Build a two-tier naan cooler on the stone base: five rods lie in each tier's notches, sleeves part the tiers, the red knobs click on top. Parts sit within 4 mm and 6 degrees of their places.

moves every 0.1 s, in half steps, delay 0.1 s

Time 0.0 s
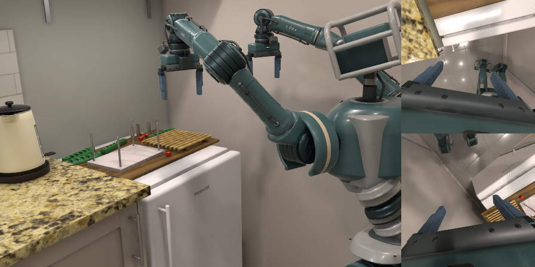C516 R554561642499600500412500453110e616536611 L480563577500600500588500547110e511530512

hold
R500496500 L500496500
R500486500e500486500 L500486500e500486500
R500474500e503470501 L500474500e500472500
R500460500e500460500 L500462500e500460500
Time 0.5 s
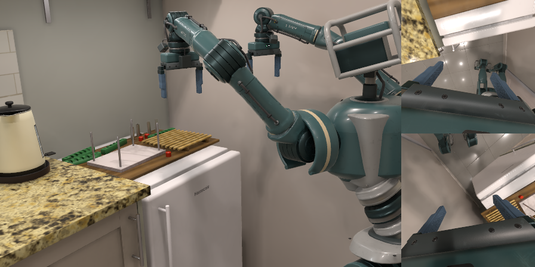C516 R554557642499600500412500453110e616533611 L480559577500600500588500547110e511527512

R500450500e492464498 L500452500e501456502
R500448500e489466497 L500448500e502454503
R500454500e493464500 L500452500e501458502
R500458500e498460501 L500458500e500458500
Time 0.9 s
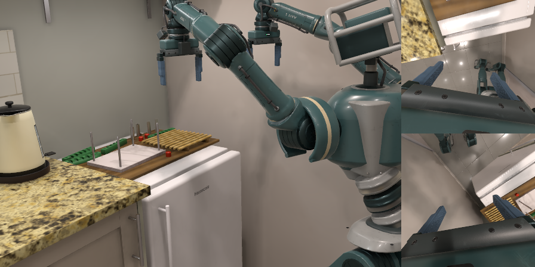C516 R554546642499600500412500453110e614525611 L480548577500600500588500547110e511518512

R498460501e500458500 L500460500e500458500
R500458500e500458500 L500458500e500458500
R500458500e500458500 L500458500e500458500
R500458500e500458500 L500458500e500458500
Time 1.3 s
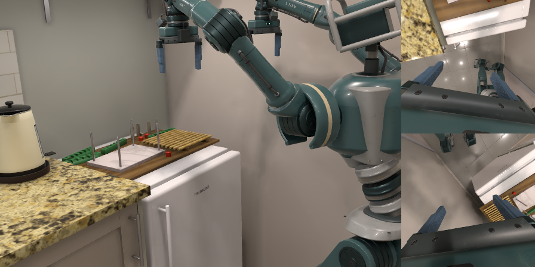C516 R554537642499600500412500453110e614516611 L480539576500600500588500547110e511509512

R500458500e500458500 L500458500e500458500
R500462500e503458501 L500460500e499460498
R500460500e500460500 L500460500e500460500
R500460500e500458500 L500462500e500460500
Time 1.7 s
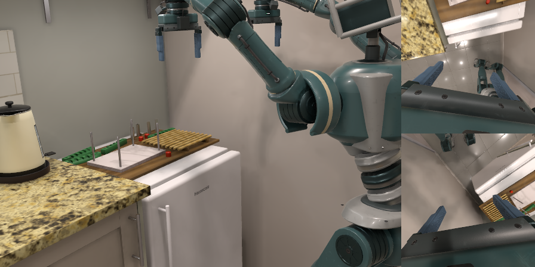C516 R554529642499600500412500453110e614508611 L480532576500600500588500547110e511500512

R500464500e503456501 L500464500e499460498
R500472500e511450503 L500472500e497462495
R498482501e511464503 L500482500e497474495
R500494500e505484501 L500494500
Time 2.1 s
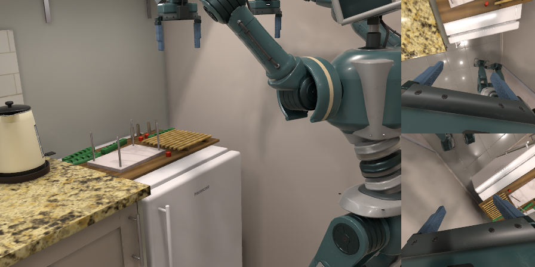C516 R554523642499600500412499453110e616498611 L480526576500600500588500547110e511493512

hold
hold
hold
hold
B500500501
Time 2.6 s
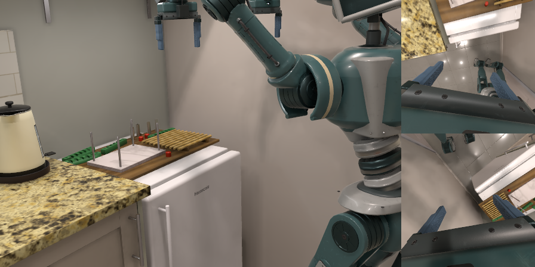C516 R554523642499600500412500453110e616498611 L480526577500600500588500547110e511493512

B502499506
B503499512
B505498519
B507497526
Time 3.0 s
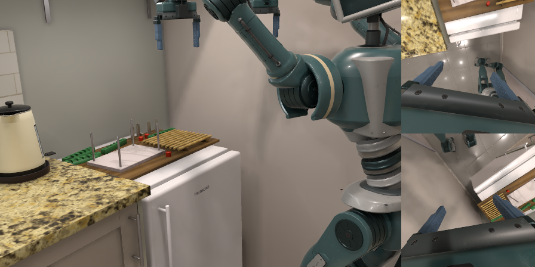C516 R550523641499600500414500450110e613498613 L478526572500600500586500551110e512493510

B509496533
B511496539
B512496544
B513495550
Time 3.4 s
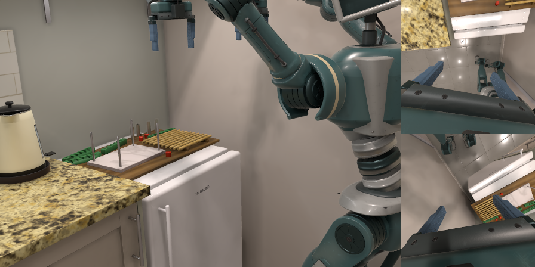C516 R537523637499600500420500440110e605498616 L475526561500600500579500561110e515493503

B515494556
B517494561
B518493565
B519493569
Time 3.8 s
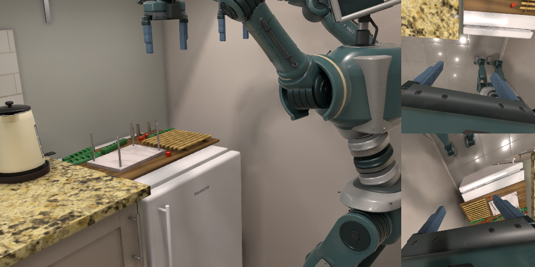C516 R519523629499600500433500426110e590498620 L472526542500600500567500574110e522493492

B520493573
B521493577
B521493580
B522492582
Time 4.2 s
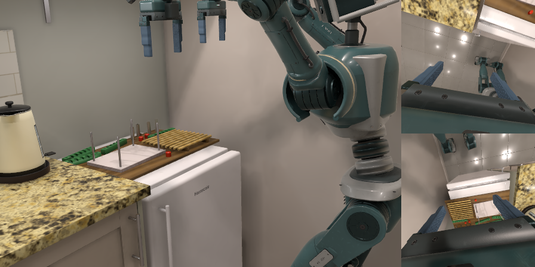C516 R502523615499600500449500414110e571498621 L473526521500600500551500586110e533493481

B523492584
B524492586
B524492587
B524492587
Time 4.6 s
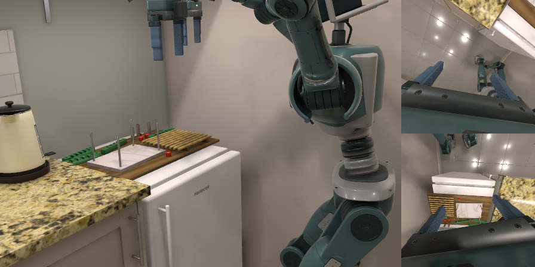C516 R483523591500600500475500403110e550498617 L481526492500600500524500597110e548493472

B523492587
B523492587
B523492585
B523492583
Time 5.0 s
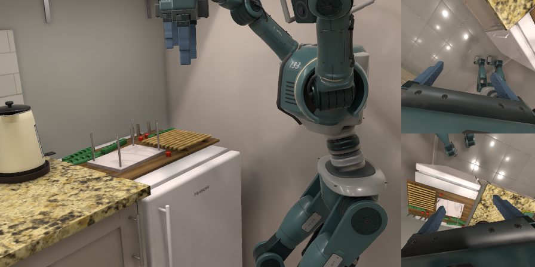C516 R473523569500600500497500400110e530498608 L494526472500600500502500600110e565493467

B523492582
B522492579
B521493576
B519493572
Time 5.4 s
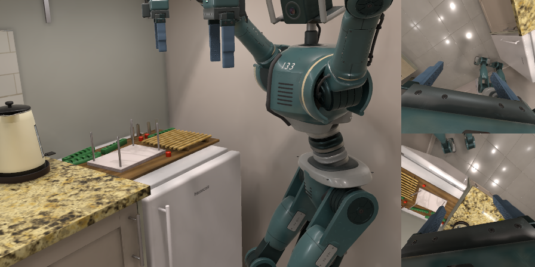C516 R468523544500600500521500402110e515498595 L511526455500600500479500598110e581493467

B518493568
B517494564
B516494559
B515495554
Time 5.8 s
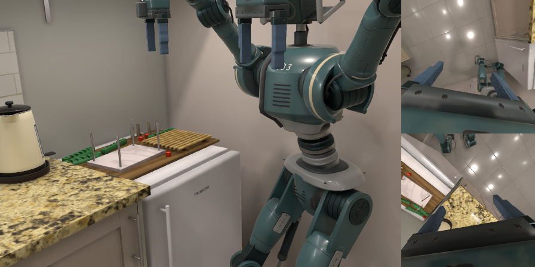C516 R469523523500600500539500408110e505498582 L528526444500600500460500592110e595493469

B513495548
B511496542
B509496536
B508497530
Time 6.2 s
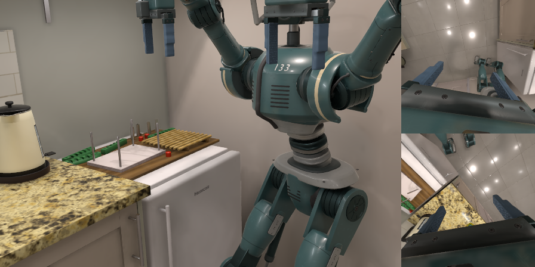C516 R472523508500600499551500414110e499498573 L541526438500600500448500585110e603493472

B507497524
B505498517
B503499510
hold
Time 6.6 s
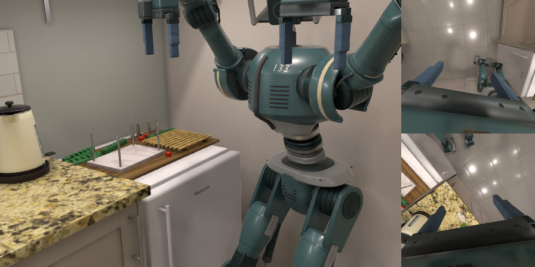C516 R473523504500600499555500417110e497498568 L545526436500600500444500583110e607493473

hold
hold
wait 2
E498501
E484504
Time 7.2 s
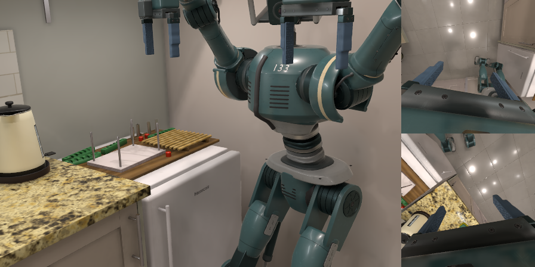C516 R473523504500600499555500417110e497498568 L545526436500600500444500583110e607493473

E458511
E426519
E394527
E368534
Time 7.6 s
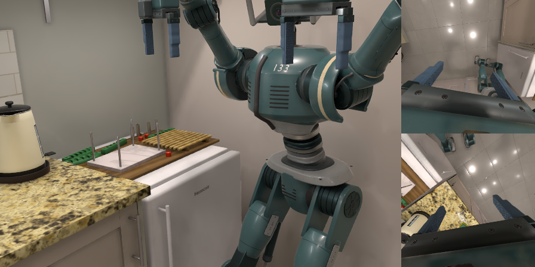C516 R473523504500600499555500417110e497498568 L545526436500600500444500583110e607493473

E350539
E340541
E341541
E352538
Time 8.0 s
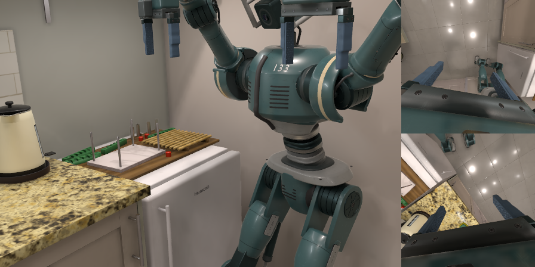C516 R473523504500600499555500417110e497498568 L545526436500600500444500583110e607493473

E373533
E401525
E435516
hold
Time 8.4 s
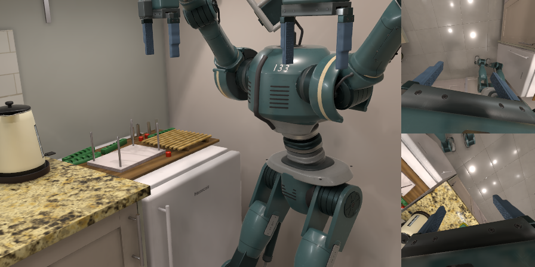C516 R473523504500600499555500417110e497498568 L545526436500600500444500583110e607493473

hold
hold
hold
hold
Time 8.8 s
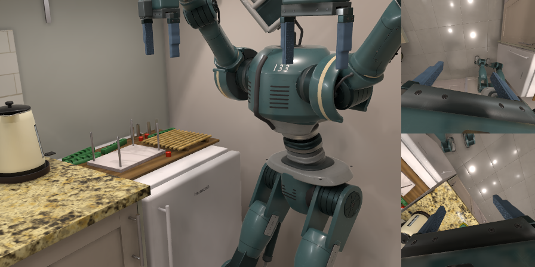C516 R473523504500600499555500417110e497498568 L545526436500600500444500583110e607493473

hold
R498502501500500500460
R496516508500504500460
R493532517500508500460e474476544
R483546539500516500460e454470572
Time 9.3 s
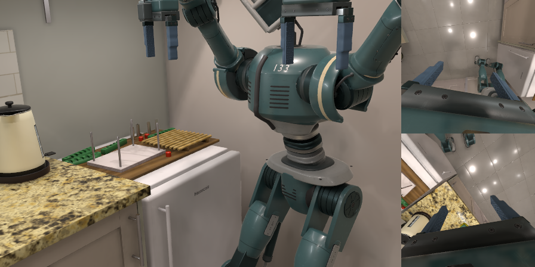C516 R472527505500600500553500415090e495496573 L545526436500600500444500583110e607493473

R475556559500524500460e449470590
R470560577500532500460e448476599
R469560586500536500461e446490599
R466556589500538500500e445500597
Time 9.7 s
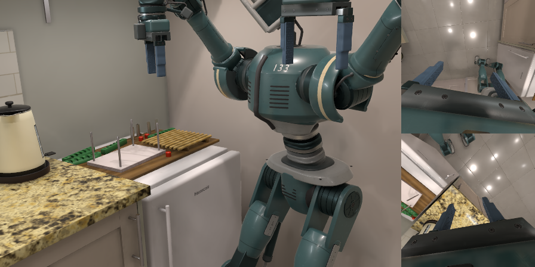C516 R466539520500600499533499406055e484491593 L545526436500600500444500583110e607493473

R464554589500538500500e447512595
R464552589500538500500e455514590
R464552589502538499500e459522587
R464548589502538499500e461532586
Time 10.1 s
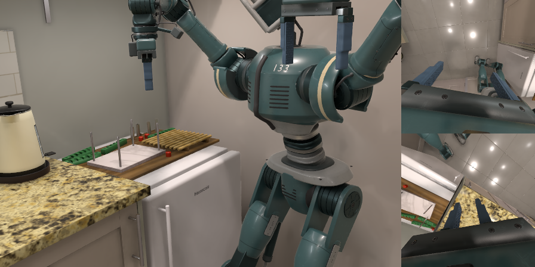C516 R458550539500600499505499400033e474494613 L545526436500600500444500583110e607493473

R464548589502538499500e462540586
R462546590500538500500e465548587
R464546589500538500500e475546586
R464546589500538500500e480552582
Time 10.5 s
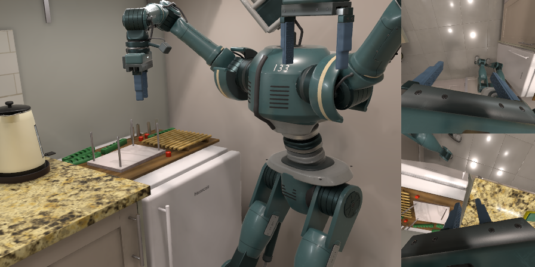C516 R451561558500600499478499403033e467504632 L545526436500600500444500583110e607493473

R463544588502538499500e482560581
R463544588502538499500e488564580
R463544588502538499500e495564577
R464544589501538502500e503568575
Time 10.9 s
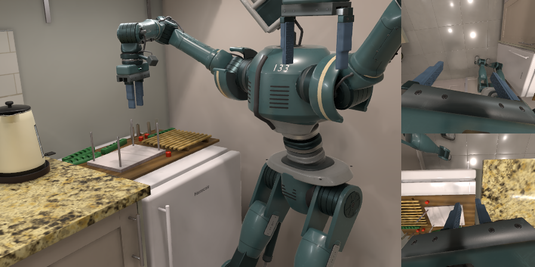C516 R443570577500600499451500413033e464517649 L545526436500600500444500583110e607493473

R462542590501538502500
R464542589500538500500
R464542589502538499500e518566562
R463544588502538499500e523562558
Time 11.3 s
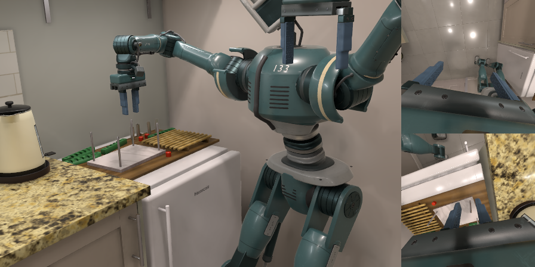C516 R435579596500600499429500430033e467531663 L545526436500600500444500583110e607493473

R462544590502538499500
R463542588500538500500
R463542588500538500500
R463542588501538502500
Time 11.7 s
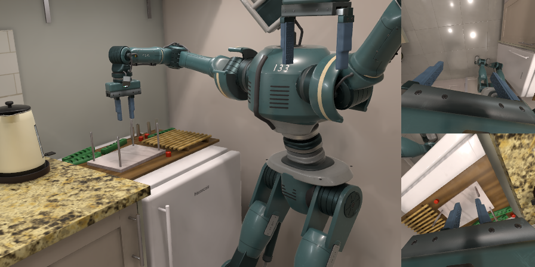C516 R428589615500600499412500453033e473542673 L545526436500600500444500583110e607493473

R464542589503538501500
R464542589502540499500
R464542589500540500500
R463542588501538502500
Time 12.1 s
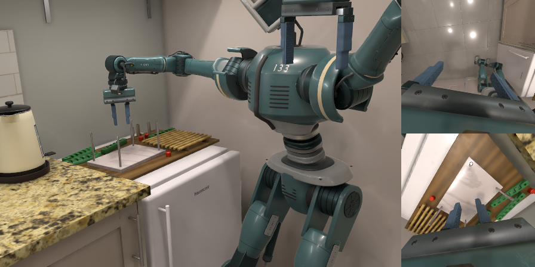C516 R420598634501600500402501480033e479550679 L545526436500600500444500583110e607493473

R463542588501538502500
R463544588500538500500
R462544590500538500500
R464546589502538499500
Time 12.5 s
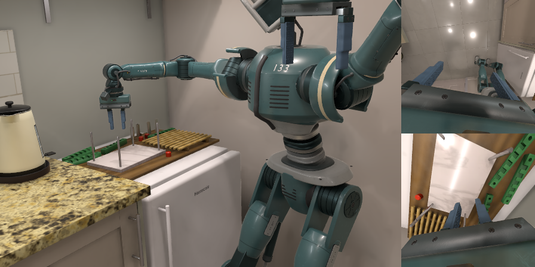C516 R411608655501600500401501512033e481553681 L545526436500600500444500583110e607493473

R465546587503538501500
R466544578501534502500
R470540569501530502500
R478532549500520500500
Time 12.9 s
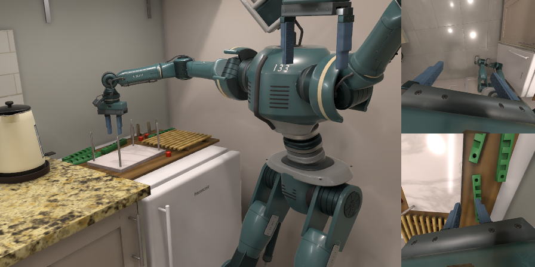C516 R405618672501600500406500535033e479551679 L545526436500600500444500583110e607493473

R486524528500512500500
R493514511
R497504503501502502500
R500500500
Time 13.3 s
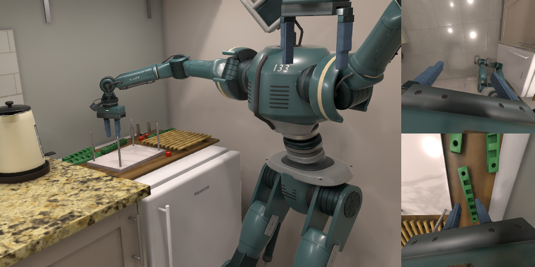C516 R403620674500600500408500538033e477550677 L545526436500600500444500583110e607493473

hold
hold
R499512504
R499526509
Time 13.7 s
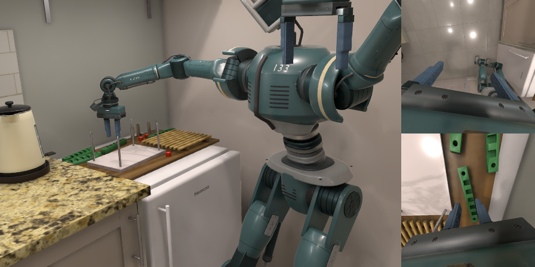C516 R404621674500600500408500538033e477551677 L545526436500600500444500583110e607493473

R499538509
R499540504
R498536501
R500528500e494508494
